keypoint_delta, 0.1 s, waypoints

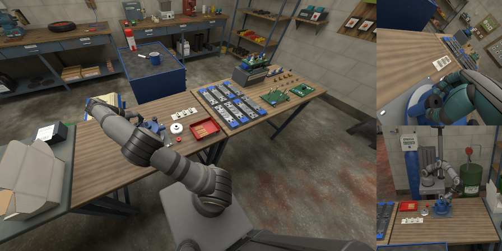R -283 529 440, -1 100 0, 79 0 61, 25, tips 11 19 104, 20 56 105, 5 57 105. Base. Camera 659, 0 78 63, 100 0 0

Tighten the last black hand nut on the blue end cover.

R499501498493500505510500494t501499500i500503500m500502500 B500499500
